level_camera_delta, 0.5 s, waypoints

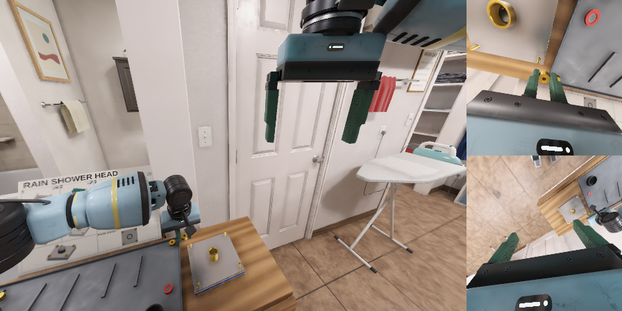R 117 56 234, 0 100 0, -100 0 3, 110. L -170 458 402, -6 99 14, -93 0 -38, 21. Base. Camera 543, 0 36 93, 100 0 0

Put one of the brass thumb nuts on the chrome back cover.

R499499500500500500500 L519505497500498500479 B500500500
